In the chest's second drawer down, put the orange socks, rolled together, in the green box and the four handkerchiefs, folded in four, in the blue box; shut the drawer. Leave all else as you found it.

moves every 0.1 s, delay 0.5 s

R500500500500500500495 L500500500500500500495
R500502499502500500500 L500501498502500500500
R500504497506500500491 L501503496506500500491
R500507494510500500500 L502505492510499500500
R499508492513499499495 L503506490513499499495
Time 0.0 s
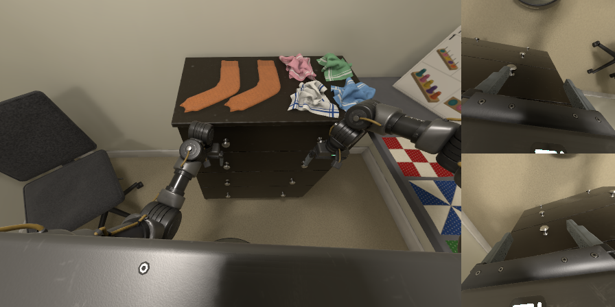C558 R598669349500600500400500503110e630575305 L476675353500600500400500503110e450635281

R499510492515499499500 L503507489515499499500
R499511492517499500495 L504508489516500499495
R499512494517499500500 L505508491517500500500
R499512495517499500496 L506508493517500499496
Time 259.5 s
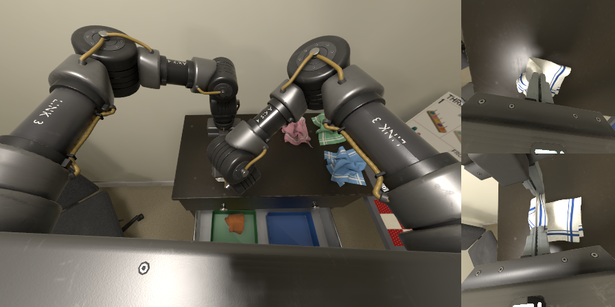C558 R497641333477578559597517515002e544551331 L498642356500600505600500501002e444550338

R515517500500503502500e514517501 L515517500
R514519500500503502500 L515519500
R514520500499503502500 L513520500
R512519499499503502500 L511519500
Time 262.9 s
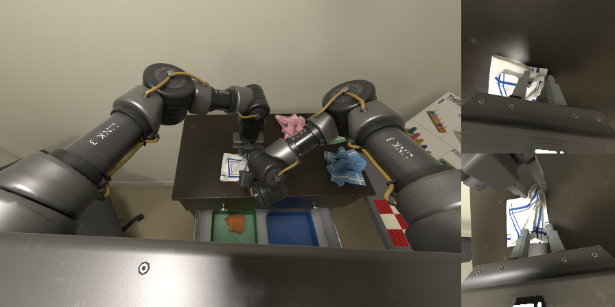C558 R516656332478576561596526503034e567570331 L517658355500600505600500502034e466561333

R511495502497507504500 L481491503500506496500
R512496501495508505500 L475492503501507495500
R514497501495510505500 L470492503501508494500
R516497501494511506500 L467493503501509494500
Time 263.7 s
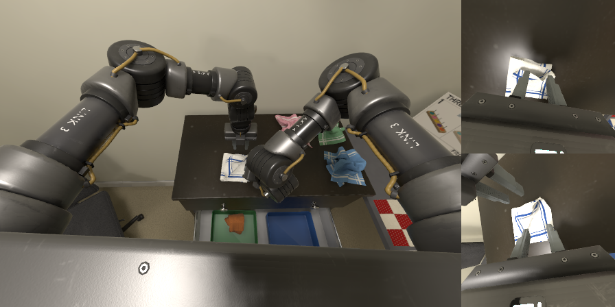C558 R523647332480578559594532489034e567558333 L507646357508599506599493492034e447554337

R515498501494511506500 L468495503501509493500
R513499501494510505500 L470496502501508494500
R511499500495508504500 L476497502500507495500
R509499500497506504500 L482497502500506496500
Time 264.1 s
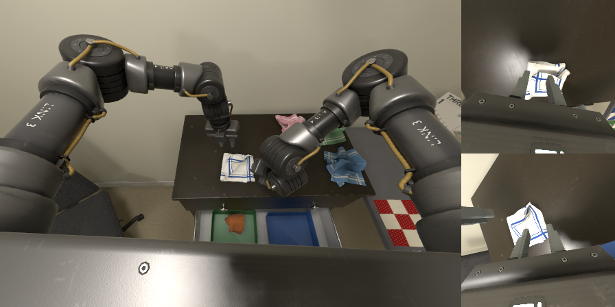C558 R529646333482581556588538473034e580557333 L495644358517598506597484480034e426551337

R506499500 L489498501
R502499500499502501500 L496499500
hold
R500500500500500500500
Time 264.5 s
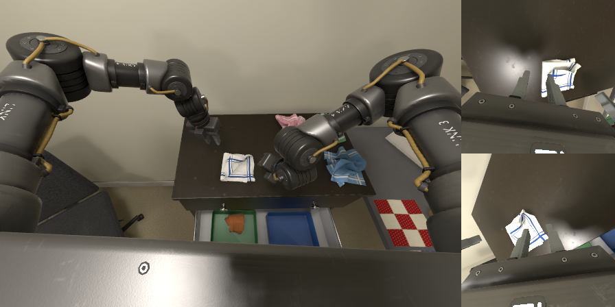C558 R535645333484585551579542456034e590555331 L481642359527596504591476467034e410550334

hold
hold
hold
L503501499498503498500
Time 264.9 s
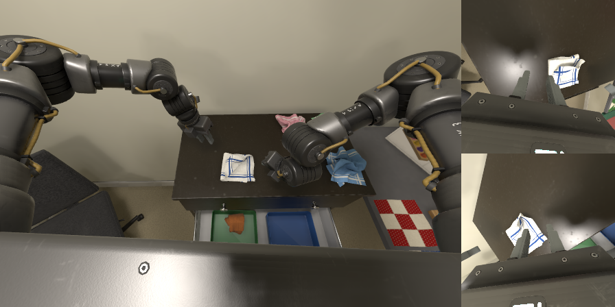C558 R536645333484585550577543452034e592555330 L478641359529596504590474464034e406550333

L506502499497506497497
L509503498495509496500
L511504498494510496500
L513504497492512495500
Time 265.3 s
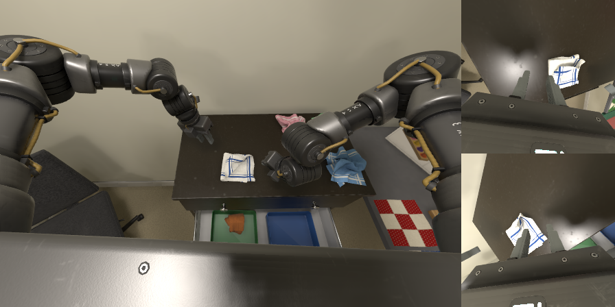C558 R536645333484585550577543452034e593555330 L478641359529596504590474464034e407550333

L515504497491513494500
L515505497491514493500
L516506497490515493496
L516506496490516493500
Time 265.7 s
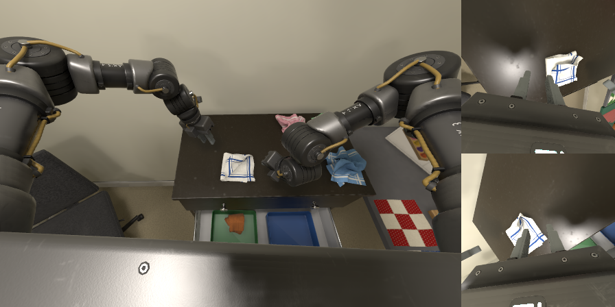C558 R536645333484585550577543452034e593555330 L481642359533594496585469458031e409552334

L516505496490516493500
L515505496491515493500
L515506497491514493500
L514506497492513494500
